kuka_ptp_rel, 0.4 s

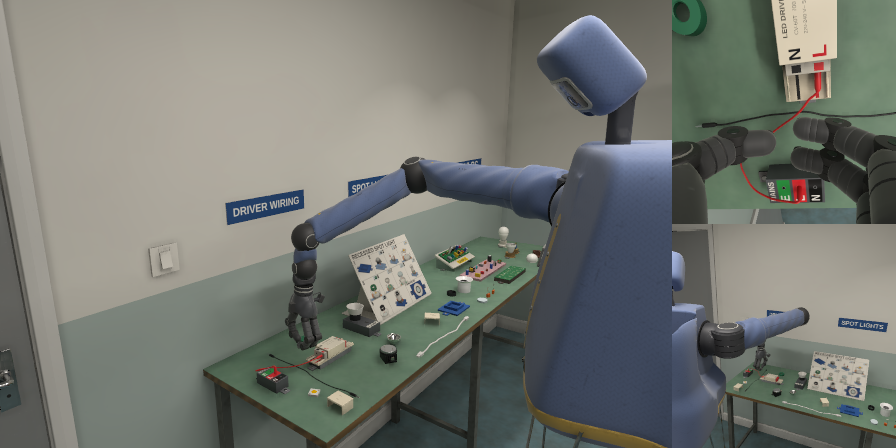R joints 94 36 -116 91 -63 -1 -9, 847 -242 888, 9 1 -100, -89 45 -8, 14, tips 0 -19 158, 15 17 160, -15 17 160. Torso joints 789. Base. Camera 168 917 1584, 41 -88 -22, -91 -42 -2

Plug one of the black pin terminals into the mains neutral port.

PTP_REL {A1 -1.15, A2 -2.85, A3 3.82, A4 -10.55, A5 -1.42, A6 0.27, A7 16.61}
GRIP(14.0)
SET_torso({t1 -4.5})
SET_base({forward 0.0, left -0.1, turn_left 0.05})
